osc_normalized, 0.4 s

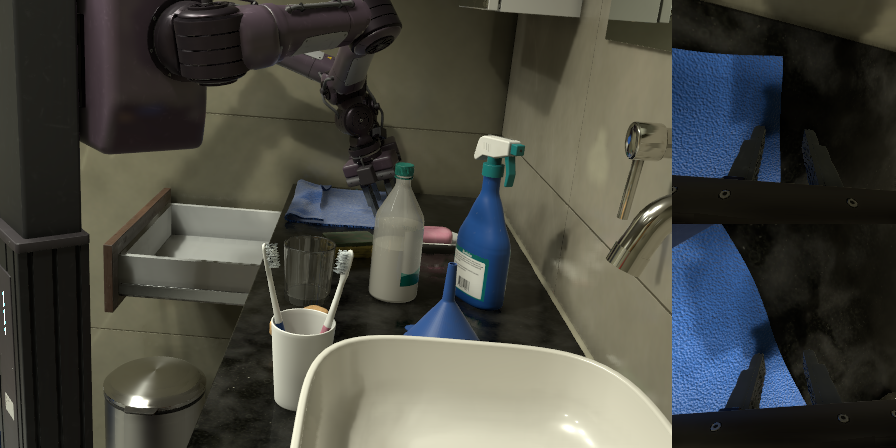R 602 -56 169, 35 -21 -91, 44 -82 36, 36. L 705 56 169, 41 -10 -91, 70 -60 38, 36. Base. Camera -473 -1199 604, 61 74 -29, 78 -62 7

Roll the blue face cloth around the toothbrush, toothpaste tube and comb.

[-0.109, 0.088, -0.021, 0.130, 0.138, -0.001, 0.34, -0.113, 0.090, -0.027, 0.128, 0.148, -0.001, 0.35, 0.000, 0.000, 0.000]
